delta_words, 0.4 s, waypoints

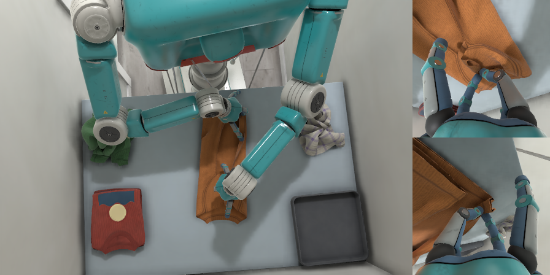R 114 1103 225, 49 87 3, 87 -49 6, 0, tips 0 -4 123, 76 0 122, 0 9 124, -85 0 117. L 61 1081 -24, -12 99 -10, 99 13 6, 0, tips 0 5 123, 75 0 122, 0 -7 123, -82 0 119. Base. Camera 1932, 0 99 13, 100 0 0

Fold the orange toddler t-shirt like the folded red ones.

R left 3 down 4 tipright 2t500531470i500500500m500456450r500500500 L left 11 down 14 tipleft 1t500467469i500500500m500541453r497500498 B500500500
